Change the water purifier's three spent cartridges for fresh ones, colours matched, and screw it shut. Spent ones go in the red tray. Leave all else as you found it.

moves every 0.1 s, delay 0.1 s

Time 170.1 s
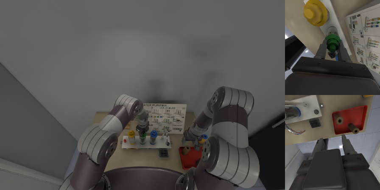C545 R577689328500600500600500500059e569566308 L501707354500600501570499571037e485589322

L498500500499560500500
L498500500499556500500
L498500500499536500500
hold
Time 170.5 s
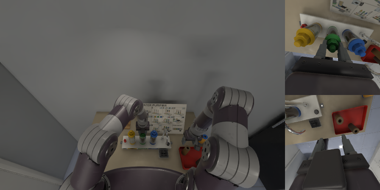C545 R577689328500600500600500500059e569566308 L501707354500600500600500491037e485590322

hold
hold
L498499500500500500512
hold
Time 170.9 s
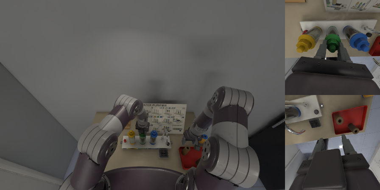C545 R577689328500600500600500500059e569566308 L501707354500600500598500480037e485590322

hold
L499499499
L500499498500486500500
L500499498500463501500
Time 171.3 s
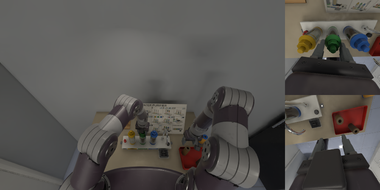C545 R577689328500600500600500500059e569566307 L501707354500600500598500482049e485590322

L499499499500446501500
L499499500500440500500
L499499499500440500500
L499499499500440501500
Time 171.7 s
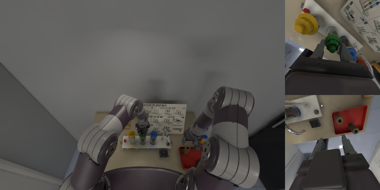C545 R577689328500600500600500500059e569566307 L501707354500600500583500556049e485590322

L499499499500440501500
L499500499500439500500
L499500499500440500500
L499499499500441501500
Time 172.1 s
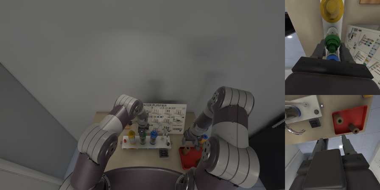C545 R577689328500600500600500500059e569566307 L501707354500600500508500600049e485590322

L499499499500440501500
L499499499500440500500
L499499499500440500500
L499499499500440501500
